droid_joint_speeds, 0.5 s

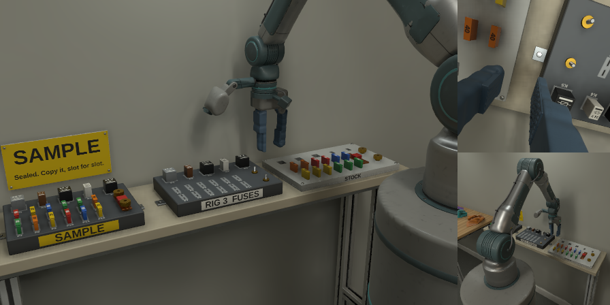R joints 5 44 96 0 39 6, 613 -51 70, 0 0 -100, 19 98 0, 37. Torso joints 264. Base. Camera -322 745 489, 76 -56 -34, -59 -80 -2

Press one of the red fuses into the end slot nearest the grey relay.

[0.37, -0.04, 0.22, 0.00, -0.18, -0.37, 0.86, 0.000, 0.000, 0.000, 0.000]
